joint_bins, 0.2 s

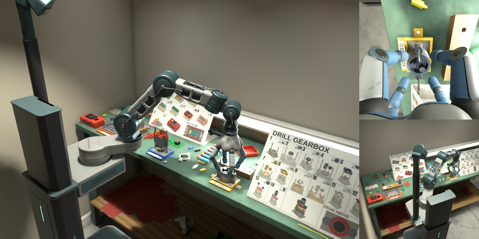R joints 33 34 35 79 0 65 -22, 374 -515 86, 0 -1 -100, 70 -72 1, 66, tips 0 -43 157, 43 0 158, 0 43 158, -43 0 157. Torso joints 577. Base. Camera -602 -1014 791, 72 56 -41, 62 -78 1

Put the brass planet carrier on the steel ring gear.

131 124 120 118 128 147 129 106 128 128 128 128 128 128 128 128 128 128 128 128 128 128 128 128
